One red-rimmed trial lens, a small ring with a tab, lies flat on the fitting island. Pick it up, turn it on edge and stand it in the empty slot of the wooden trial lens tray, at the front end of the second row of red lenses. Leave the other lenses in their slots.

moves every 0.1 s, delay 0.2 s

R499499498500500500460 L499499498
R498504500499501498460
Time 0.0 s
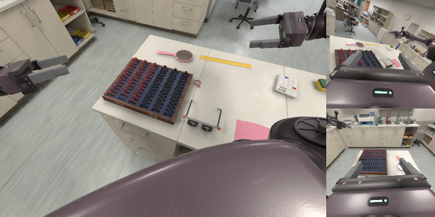C559 R575565364410529532532494595110e624530257 L437564326586507550549464421110e381584219

R495512502497503496460
R491524504494505493500
R487536506492507491460 L500500499
R484543507492508489467
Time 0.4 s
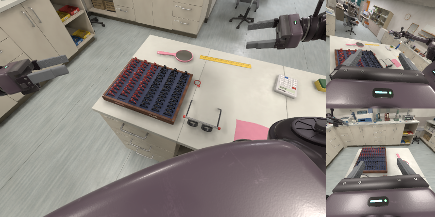C559 R573573366414538535537498593075e623527259 L436563326586507550549464421110e381584219

R484544508492509488500
R485544507491510489500
R485544507491510489500
R486543507492510489500
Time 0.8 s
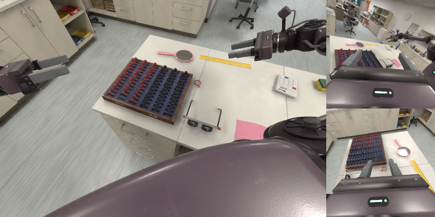C559 R566594370427557539550503587049e622525266 L437564326586507550549464421110e381584219

R486543507493510489500e501517522
R486543507493510489500
R486542508493511489500
R487542509494511489500
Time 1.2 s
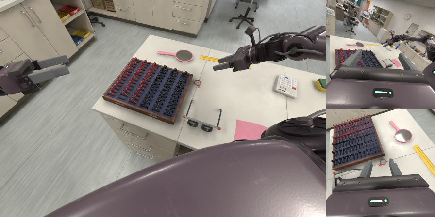C559 R560611373442570541561504579049e622532277 L437564326586507550549464421110e381584219

R487542509495510490500
R488537508496508493500
R490529507497506495500
R493520505
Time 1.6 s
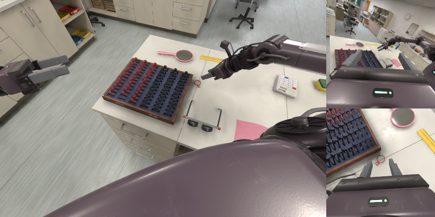C559 R554631378460581542573501568049e620546288 L437564326586507550549464421110e381584218

R496512503500501499500
R499506501
hold
hold
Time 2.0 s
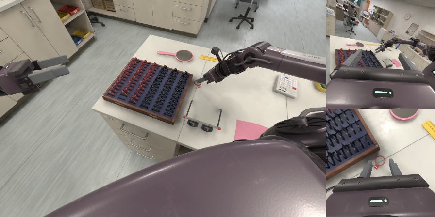C559 R553637380462582542574500567049e618553292 L437564326586507550549464421110e381584218

hold
hold
hold
R500497498
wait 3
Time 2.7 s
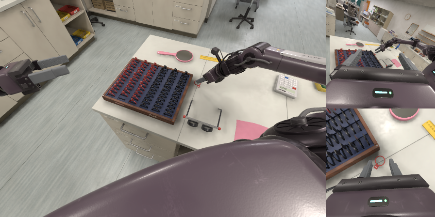C559 R553636380462582542574500567049e618552291 L437564326586507550549464421110e381584218

R497504500
R494509502
R493513504
R492514505500499500500
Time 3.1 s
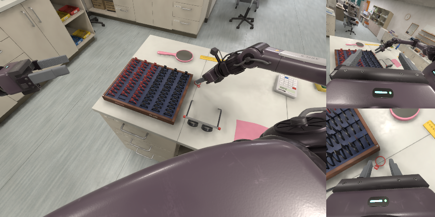C559 R551639381462582542574500567049e617554293 L437564326586507550549464421110e381584218

R494510503
R497506502
R499504500
R500503499
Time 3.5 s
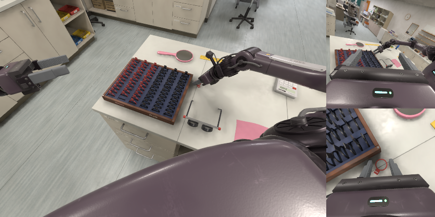C559 R549643383462582542574500568049e615559295 L437564326586507550549464421110e381584218

hold
R500501499
R500501499500500500485
hold
hold
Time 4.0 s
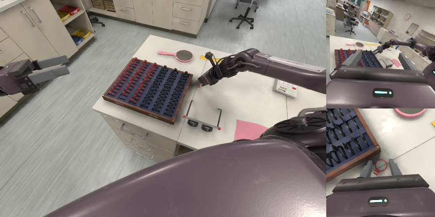C559 R549644383462582542574500568049e615560295 L437564326586507550549464421110e381584218

hold
hold
hold
hold
R499501498500500500496
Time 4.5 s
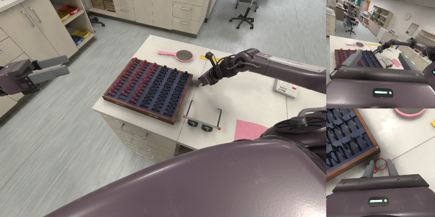C559 R549644383462582542574500567036e615560295 L437564326586507550549464421110e381584218

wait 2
R499494498 L503501500501499502460
R498485498499500500500 L507504501501498504460
R496471498498501502500 L513506502501496506460
R494462495495503505500 L518508503502495508500
R489460492491505508500 L520508503502495509500
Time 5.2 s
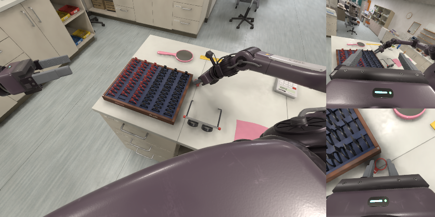C559 R548640382461582541574501567036e616557294 L439565327585510552552467422110e382585218

R485462492489505510500 L520508504502495509460
R481464491488505510500 L519508504502495509460
R477466489487506510500 L519509503501496509460
R473469486487506510500 L520508502501496509471
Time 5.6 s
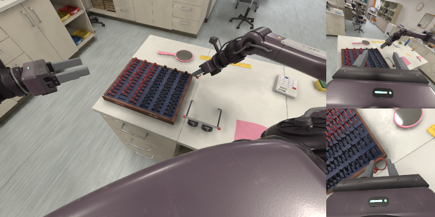C559 R543623380453582533577519560036e616555295 L448569329578520559562477425059e382585220

R471471485487506509500 L520508502501495509500
R469474484486505509500 L519508503501496509500
R467478483486505509500 L519508503501496509500
R466481483486505508500 L519508503501496509500
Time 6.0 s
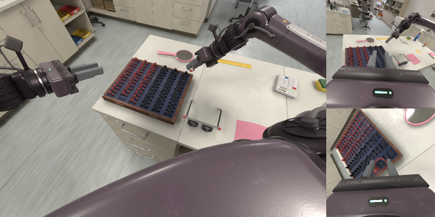C559 R529608374443580520578545545036e612558300 L458573331570531565570489430022e383586225

R465483482486505507500 L519509503501496509500
R463486481485505507500 L518509504501496510500
R462488481485505507500 L518509505501497510500
R462490482485505506500e482507516 L518509506500497510500
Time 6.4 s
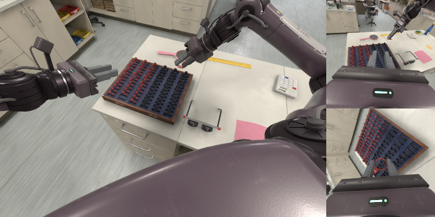C559 R515602367436576509575560529036e606564306 L466577333562538569575499434022e385586233

R463493481485504506500e484504514 L517510507500497509500
R462495480485504506500e482507514 L516510508500497509500
R463498480484504505500e480511513 L514510509500497508500
R468500484485504504500 L511509509500498506500
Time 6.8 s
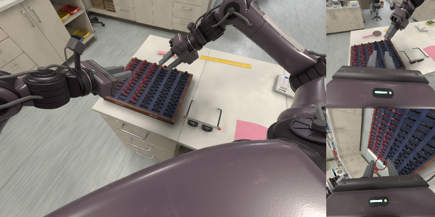C559 R496598358428569495569572505036e599567312 L475582337551547572577512437022e390586244

R475501487487503503500 L508507508500499503500
R484501490491502502500 L504504505
R491500493494501502500 L502502502
R496499496 L501500499500500500500
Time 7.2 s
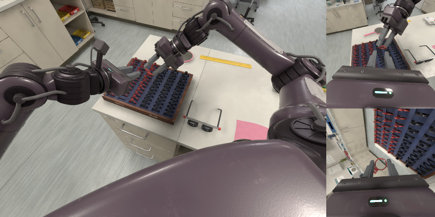C559 R486599353424564486565575488036e593571315 L479586341547550573578516439022e393586250

hold
hold
hold
hold
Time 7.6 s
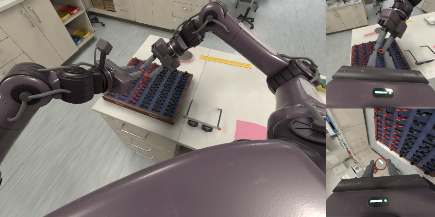C559 R484599352423562484564575485036e592572316 L479586341547550573578516439022e394587250

hold
R499500498 L499499497
hold
L499499498
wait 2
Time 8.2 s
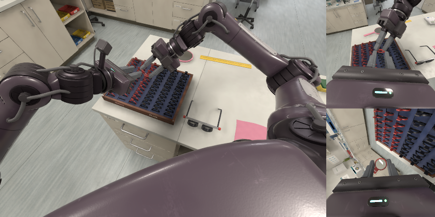C559 R484599352423562484564575485036e592572316 L479586341547550573578516439022e394587250

L502503504
L505507509
L508509512499500500500
L509510514
L507508511
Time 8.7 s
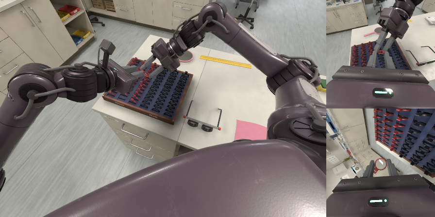C559 R484599352423562484564575485036e592572316 L482589346547551572578516439022e396588252

L503505505
L501501501
hold
hold
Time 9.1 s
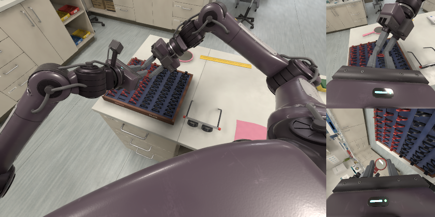C559 R484599352423562484564575485036e592572316 L483592349547551572578516439022e398589254

L499499498500500499485
hold
hold
hold
hold
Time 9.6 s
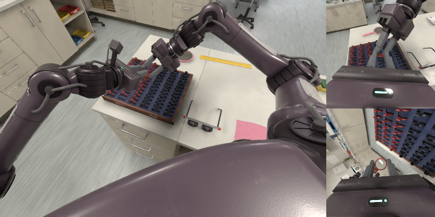C559 R484599352423562484564575485036e592572316 L483591348547551572578515439013e398589254

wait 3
R500500498500500500510 L499499499
R500500498500500500507 L499499499500499501500
hold
R500499498
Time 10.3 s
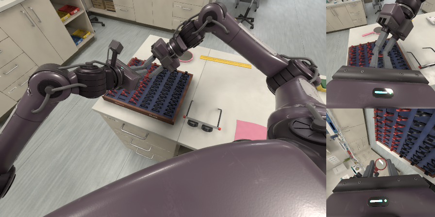C559 R484599352423562484564575485036e592572316 L483592348547551572578515439013e398589254

hold
hold
R502497500
R507494503
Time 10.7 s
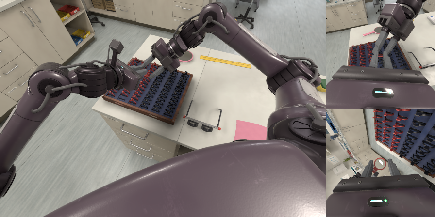C559 R484599352423562484564575485043e592572316 L483591349546551572578515439013e398588254

R515489507 L496498498
R523483509e510482499 L490497497
R528479509e514477497 L481500497498499500500
R530478507e515476495 L470508498495497501500
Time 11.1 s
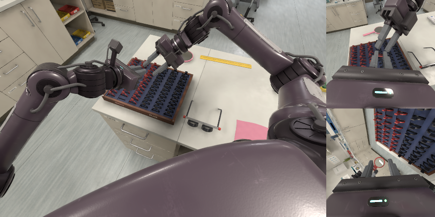C559 R491595355423562484564575485043e595567315 L481591348546551572578515439013e397588253

R530479505e514476495 L464517500491494502500
R530479505e512480493 L463523501488492502500
R528481504e509484494 L466527501486490503500
R523484503e506486497 L469530500485489504500
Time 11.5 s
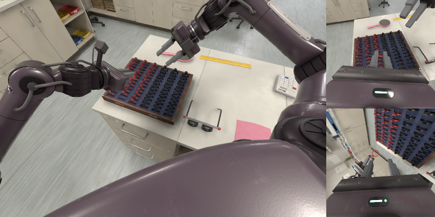C559 R506584359423562484564575485043e603557311 L465599349538563568583508446013e393586251

R516489502e503490499 L473533499486489504500
R509493501e500493499 L477535499488489504500
R504495500 L483533499491491504500
L489528499494494503500
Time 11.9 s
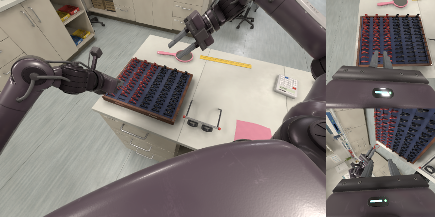C559 R512580361423562484564575485043e605552309 L454614350523578559591504459013e394584253

R500499498 L494521498496497501500
L498513498
L500506498
hold
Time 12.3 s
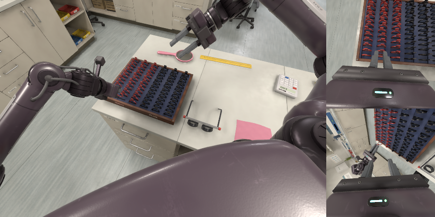C559 R513580361423562484564575485043e606551309 L452622349519581555593504462013e395586253

hold
hold
L500500499501500500500
L500501499502501500500
L500502498
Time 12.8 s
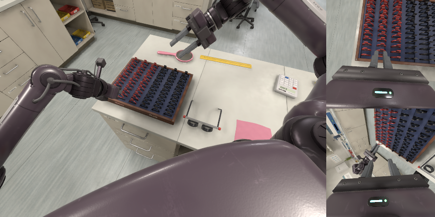C559 R513580361423562484564575485043e605551309 L452623349519581556593504462013e395586253

L500503497
L500504497
L500504498
L500504499
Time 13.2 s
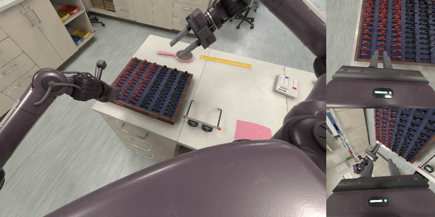C559 R513580361423562484564575485043e605551309 L452625349520580557592504461013e394587251

L500504499
L499504499
L499504499
L500503499
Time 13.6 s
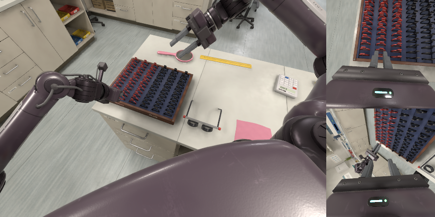C559 R513580361423562484564575485043e605551309 L452627349520580557592504462013e394588250

L500503498
L500504498
L499504499
L499504499
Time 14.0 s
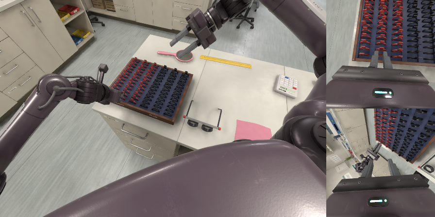C559 R513580361423562484564575485043e605551309 L452629349520580557592504462013e395588250

L499503498
L500503498
L500503498
L499499499500500500500
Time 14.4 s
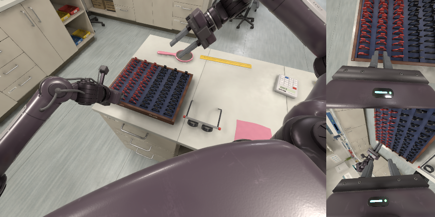C559 R513580361423562484564575485043e605552309 L452630349520580557592505462013e394589249

L499499499
hold
hold
hold
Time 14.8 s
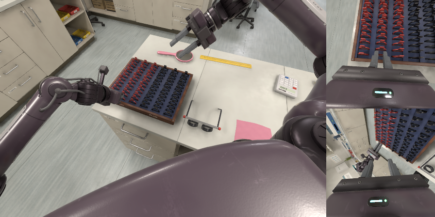C559 R513580361423562484564575485043e605552309 L452630349520580557592504462013e395589249

hold
L500499499500500500513
hold
hold
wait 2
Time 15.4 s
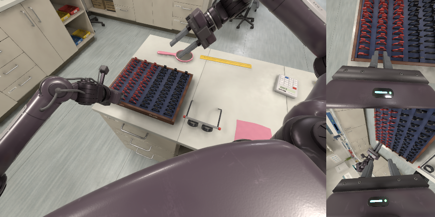C559 R513580361423562484564575485043e605551309 L452630349520580557592504462013e395589250

hold
hold
L499495497
L498489495
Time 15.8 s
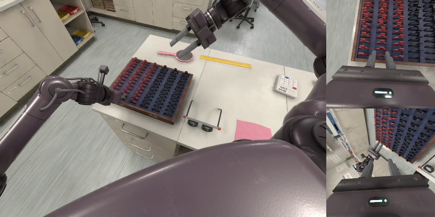C559 R513580361423562484564575485043e605551309 L452630349520580557592504462026e395589250

L497479492
L496469488500500499500
L495462487e491482505
L495461487e487472506
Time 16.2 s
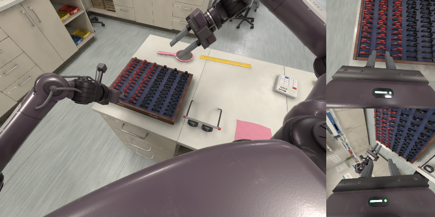C559 R513580361423562484564575485043e605551309 L451623347520580557592504462026e393586250

L496466488e488469506
L497473490e489473503
L498481493e492479502
L498487495e496486502
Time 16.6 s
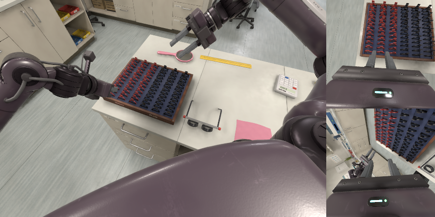C559 R513580361423562484564575485043e606552309 L449608342520580557592504462026e387574251

L499493496e498492501
hold
hold
hold
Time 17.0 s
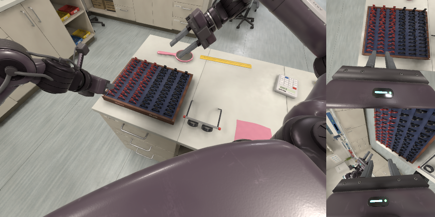C559 R513580361423562484564575485043e605552309 L449603341520580557592504462026e385569251

hold
hold
L499499499
hold
